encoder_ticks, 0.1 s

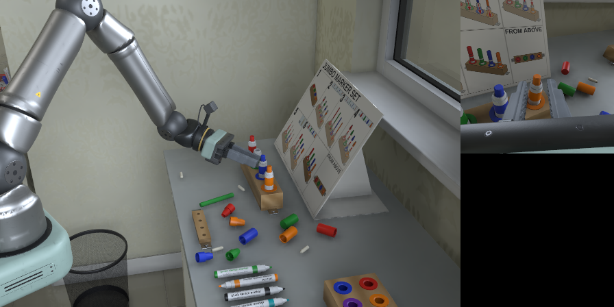R joints -23 43 -21 117 -104 51 -28, 599 -139 119, 51 -80 -31, -80 -58 18, 25. Torso joints 457. Base. Camera -209 -1051 763, 56 69 -46, 77 -64 -2
1786,2542,1804,3382,860,2629,1729,25,457,0,0,2048

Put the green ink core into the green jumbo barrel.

1819,2458,1828,3391,958,2487,1503,25,457,0,0,2048
